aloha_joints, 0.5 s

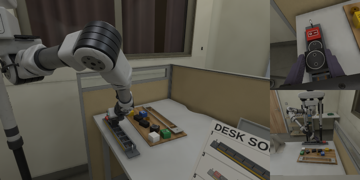R joints 63 105 -131 124 -19 23 -101, 590 77 84, 0 76 -65, 100 -2 -2, 41. Torso joints 675. Base. Camera 326 -648 480, 46 84 -29, 87 -49 -1
[1.094, 1.827, -2.280, 2.158, -0.324, 0.400, -1.759, 0.37, 0.675, 0.000, 0.000, 0.000]

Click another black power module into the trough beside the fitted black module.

[1.081, 1.776, -2.313, 2.125, -0.350, 0.387, -1.775, 0.30, 0.674, 0.000, 0.000, 0.000]
